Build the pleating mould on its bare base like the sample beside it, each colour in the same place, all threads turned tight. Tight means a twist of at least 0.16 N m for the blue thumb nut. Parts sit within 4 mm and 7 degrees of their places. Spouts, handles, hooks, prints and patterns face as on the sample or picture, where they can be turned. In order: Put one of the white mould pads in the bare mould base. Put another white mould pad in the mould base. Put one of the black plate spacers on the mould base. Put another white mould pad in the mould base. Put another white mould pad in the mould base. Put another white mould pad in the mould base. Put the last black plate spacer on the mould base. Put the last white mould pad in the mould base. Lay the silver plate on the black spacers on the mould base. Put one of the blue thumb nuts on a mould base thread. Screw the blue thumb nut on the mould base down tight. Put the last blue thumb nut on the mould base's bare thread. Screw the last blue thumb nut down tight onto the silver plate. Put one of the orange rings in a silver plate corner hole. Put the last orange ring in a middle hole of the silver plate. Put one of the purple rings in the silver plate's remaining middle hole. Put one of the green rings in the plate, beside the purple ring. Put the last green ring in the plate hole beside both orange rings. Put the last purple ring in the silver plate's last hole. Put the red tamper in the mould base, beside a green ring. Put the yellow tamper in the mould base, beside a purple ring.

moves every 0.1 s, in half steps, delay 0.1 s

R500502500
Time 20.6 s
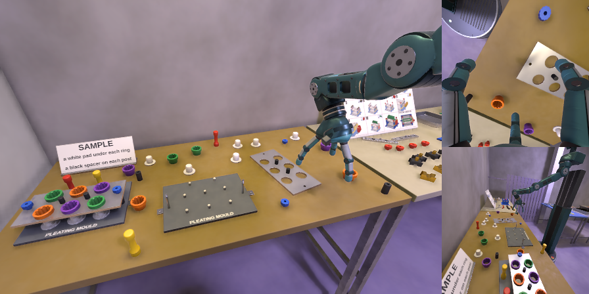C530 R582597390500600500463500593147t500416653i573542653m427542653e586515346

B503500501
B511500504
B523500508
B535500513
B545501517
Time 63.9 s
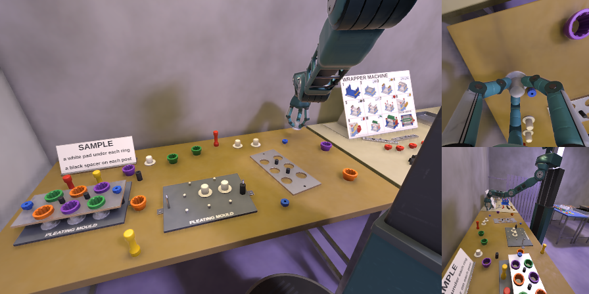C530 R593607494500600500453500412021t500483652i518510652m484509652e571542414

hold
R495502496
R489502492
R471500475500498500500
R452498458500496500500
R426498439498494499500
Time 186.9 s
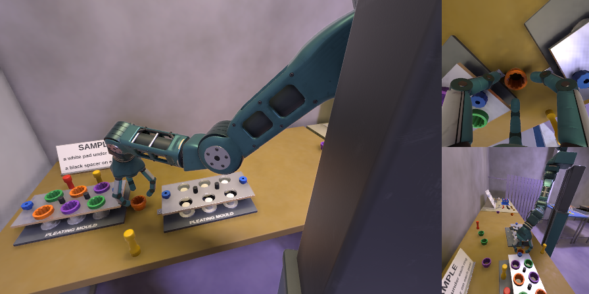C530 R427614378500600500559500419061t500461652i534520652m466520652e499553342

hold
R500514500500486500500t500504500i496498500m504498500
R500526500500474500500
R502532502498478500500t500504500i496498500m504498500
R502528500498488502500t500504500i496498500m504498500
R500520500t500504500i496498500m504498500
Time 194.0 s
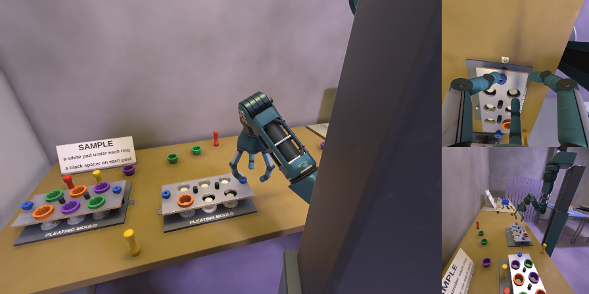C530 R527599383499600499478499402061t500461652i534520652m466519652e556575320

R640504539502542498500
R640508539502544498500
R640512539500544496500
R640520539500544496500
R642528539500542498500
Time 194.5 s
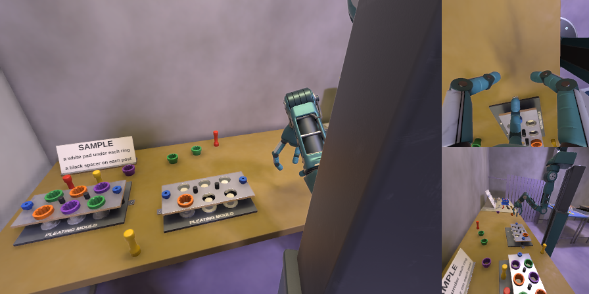C530 R559600392499600499446499416061t500461652i534520652m466519652e554575319

R642534539502542498500
R642538539502544496500
R640540541500544496500
R638540542500542498500
R629536537502538498500
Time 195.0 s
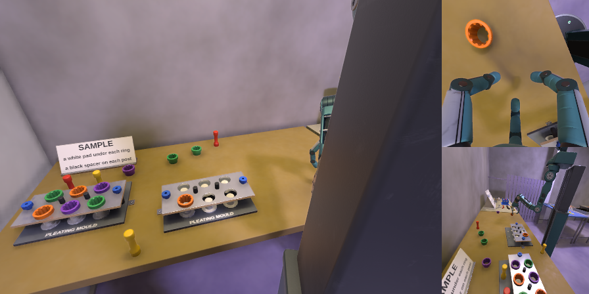C530 R594608401499600499419498442061t500461652i534520652m466519652e557574332

R615532530502534498500
R587524524500528496500
R555516518500518498500
R529510511502508498500
hold
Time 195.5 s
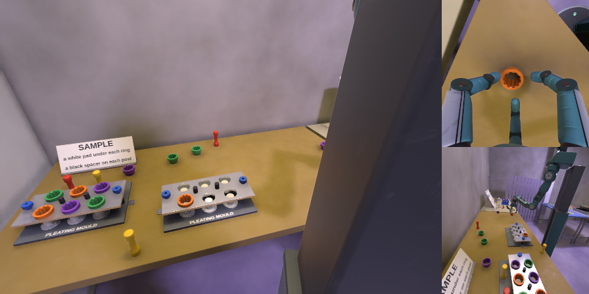C530 R617615407499600500407499463061t500461652i534520652m466519652e568570346

R502502502
hold
hold
hold
R500514502t500504500i496498500m504498500
R498524502
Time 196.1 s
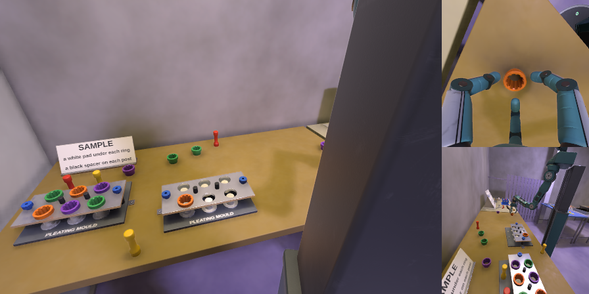C530 R617615407500600500407500463061t500461652i534520652m466519652e568571346

R498530502t500504500i496498500m504498500
R500526502t500504500i496498500m504498500
R500518500t500504500i496498500m504498500
R500508500t500504500i496498500m504498500
Rt500504500i496498500m504498500
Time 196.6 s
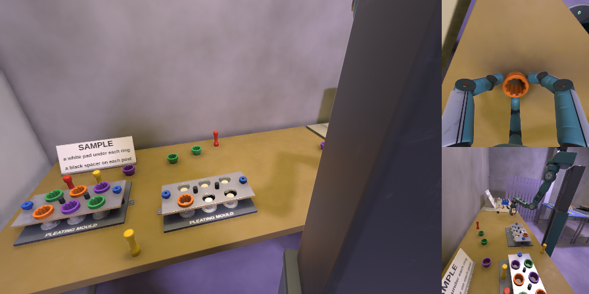C530 R617620408499600500407500463048t500468652i528516652m472516652e567571345

Rt500500501i499500500m501500500
Rt500505499i493496498m507496498
Rt500510497i487493495m513492495
Rt500513495i483490493m517490493
hold
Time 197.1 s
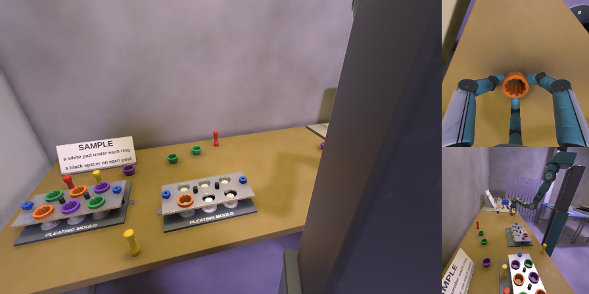C530 R617620408500600500407500463043t500470652i526515652m474515652e567571345

hold
R496496498
R486484498
R463460496500496500500
R439436493500490500500
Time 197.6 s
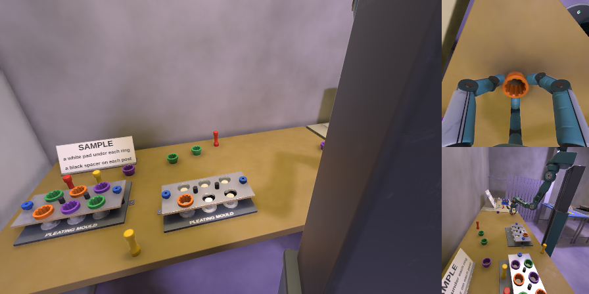C530 R614616408500600500407500462043t500470652i526515652m474515652e566571344

R408420487498484500500
R381416484498480500500
R365432482498478500500
R359456481500478502500
R357480481498478502500
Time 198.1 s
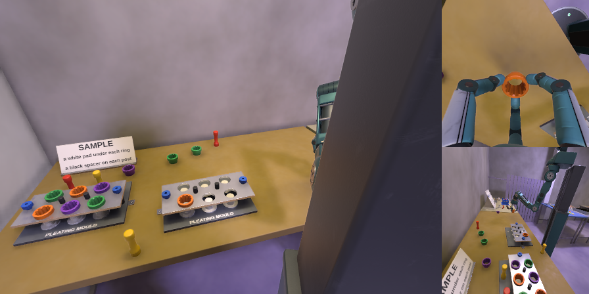C530 R585598404501600500415501447043t500470652i526515652m474515652e557573338

R354494479498476502500
R355502481498476502500
R357504481500476502500
R357504481498476502500
R355502481498476502500
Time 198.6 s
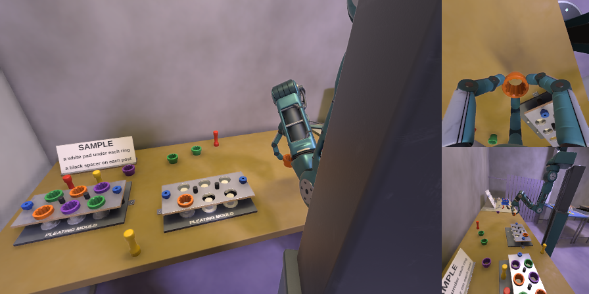C530 R548597399501600500428501431043t500470652i526515652m474515652e551574332

R355502481498478502500
R355504481500478502500
R355504481500476502500
R355502481498476502500
R355502483498476502500
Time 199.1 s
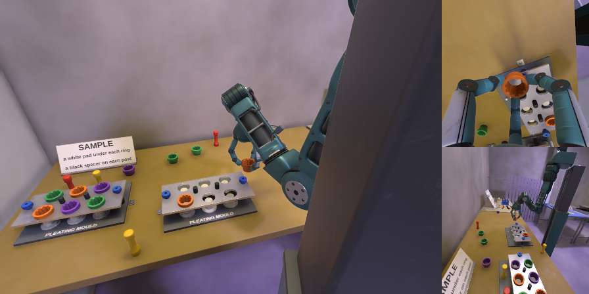C530 R512597394501600500444500417043t500470652i526515652m474515652e540573337

R361504485500478502500
R377510485500480502500
R398518486498484502500
R428530491498488502500
R459536495
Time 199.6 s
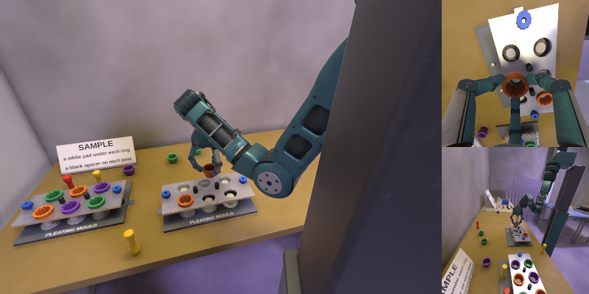C530 R483600390501600499457500410043t500470652i526515652m474515652e526568341

R484532498
R494522499
R498512500
hold
hold
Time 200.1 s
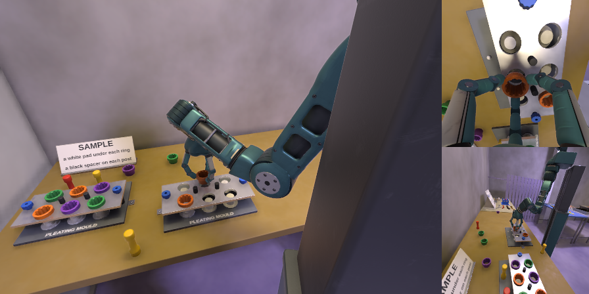C530 R481605390500600499458499409043t500470652i526515652m474515652e526568340

hold
R502502500
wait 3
R500504500
R500506498
R500510498
R500512498
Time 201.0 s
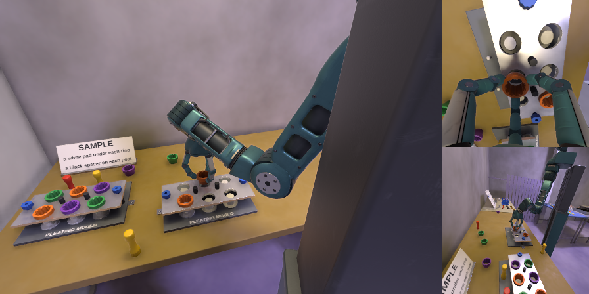C530 R481605390500600499458499409043t500470652i526515652m474515652e527569340

R500514500
R498514500
R500514500
R500514500
R500514500
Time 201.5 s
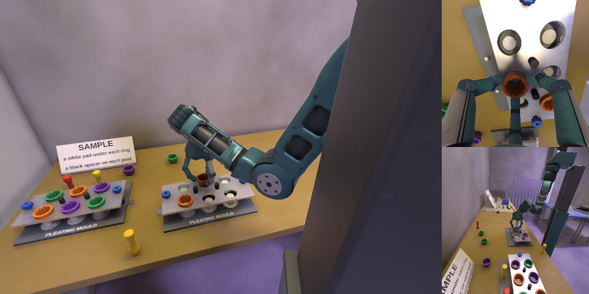C530 R481608390500600499458499409043t500470652i526515652m474515652e527569340

R500514500
R500512500
R500508500
hold
hold
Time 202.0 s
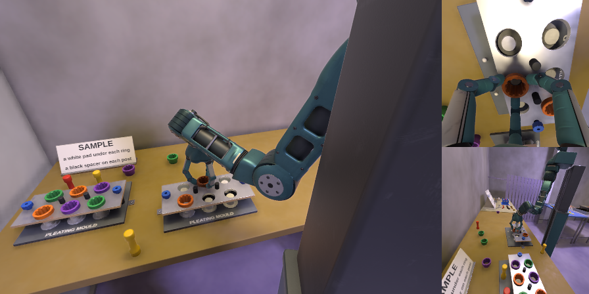C530 R481611390500600499458499409043t500470652i526515652m474515652e528569339

Rt500506498i492495497m508495497
R500500500t500500501i499500500m501500500
Rt500499500i501500500m499500500
Rt500499500i501501500m499501500
Rt500498499i502501500m498501500
Rt500497500i502501500m498501500
Rt500493500i506503500m493504500
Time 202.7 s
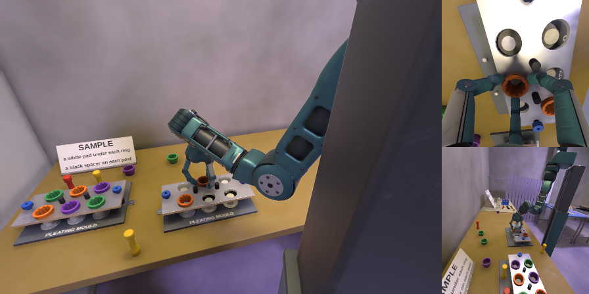C530 R481610390500600499458499409049t500467652i529517652m472516653e528569339

R500492500m494503500
R500474500
R500460500
R500456500
R500468500
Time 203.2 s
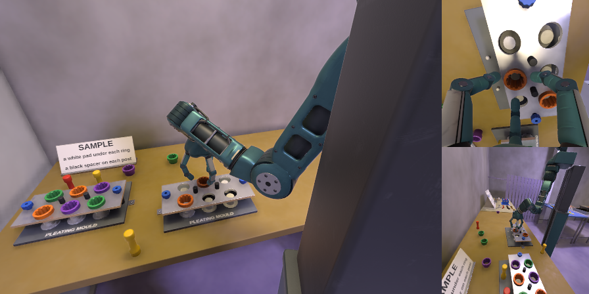C530 R481603390500600500458500409061t500461652i534519652m466520653e526568340

R500486500
R500498500
hold
hold
B504500505
B513500517
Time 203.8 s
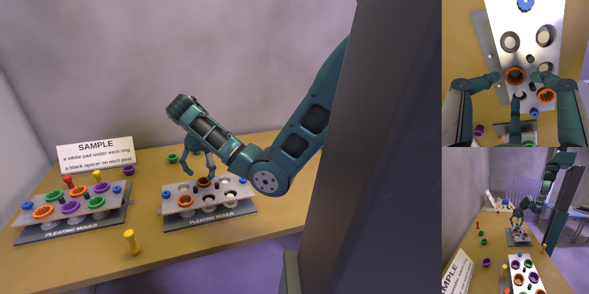C530 R481601390500600500458500409061t500461652i534520652m466520653e525568341

B525501534
R500504504500498500500 B537502550
R498506506 B547503562
B553503569
B555504573
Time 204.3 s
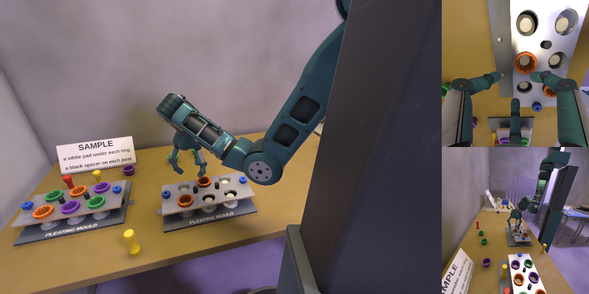C530 R468601395500600500476500403061t500461652i534520652m466520653e521568355

B554504572
B550503566
B542502553
B531501541
B519501525
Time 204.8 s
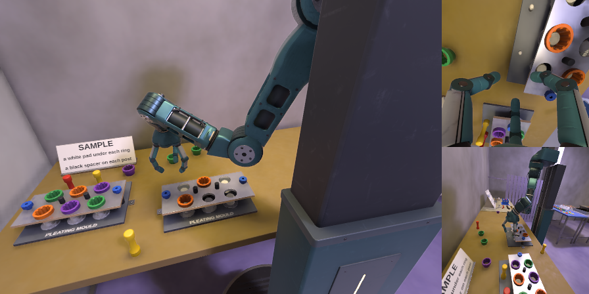C530 R453601399500600500496500400061t500461652i534520652m466520653e514568369

R503500497
hold
hold
hold
hold
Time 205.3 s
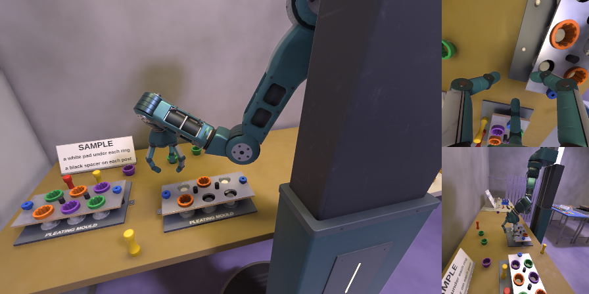C530 R451601399500600500499500400061t500461652i534520652m466520653e512568372

hold
hold
hold
R498500499
R493500504500496500500
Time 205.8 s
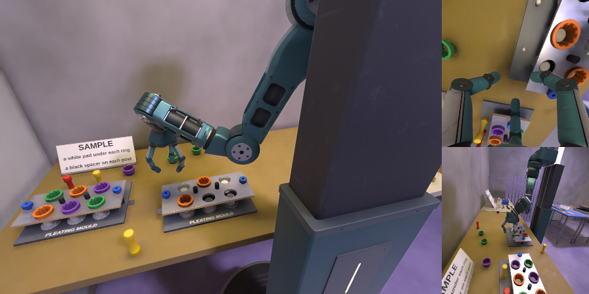C530 R451601399500600500499500400061t500461652i534520652m466520653e512568372

R478496512500490500500
R458490523500480500500
R431484535500468500500
R408480547500458500500
R391478555500450500500
